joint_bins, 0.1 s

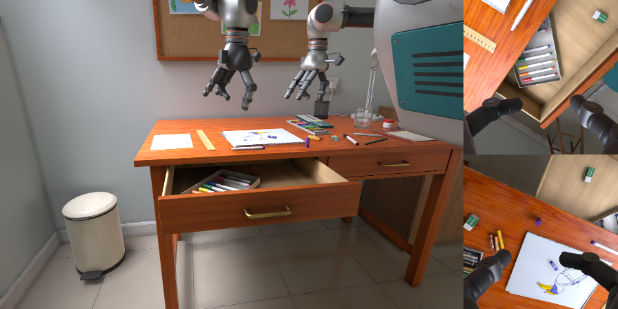R joints 90 11 -86 78 90 -94 -51, 657 -37 924, -1 0 -100, -47 88 0, 53, tips 0 -43 142, 23 102 129, 0 27 131, -23 102 129. L joints 114 45 -119 98 -80 74 -99, 549 251 930, 9 3 -100, -84 -54 -10, 53, tips 0 43 142, 23 -100 132, 0 -27 131, -23 -100 132. Torso joints 615. Base. Camera -137 375 1013, 93 -16 -32, -17 -99 0

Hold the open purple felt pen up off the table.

126 128 127 128 127 129 122 78 128 132 124 128 128 128 128 127 128 128 128 128 122 118 131 117 127 126 110 76 128 124 124 128 128 128 128 126 128 128 128 128 128 128 128 128
